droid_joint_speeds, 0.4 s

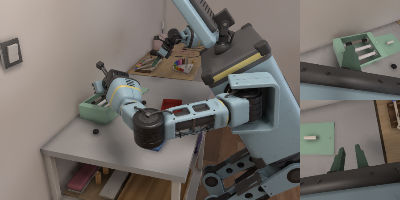R joints 110 98 -70 119 -103 65 31, 475 -517 131, 56 -8 -83, -11 -99 1, 25. L joints 116 30 -77 96 -117 43 25, 660 -3 173, 58 -64 -50, -74 -67 0, 0. Torso joints 306. Base. Camera 275 1147 683, 12 -90 -43, -99 -13 0

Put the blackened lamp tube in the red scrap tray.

[-0.05, -0.52, 0.14, -0.05, 0.09, 0.07, -0.31, 0.77, -0.03, 0.00, -0.01, 0.00, -0.04, -0.02, 0.01, 1.00, 0.000, 0.000, 0.000, 0.000]
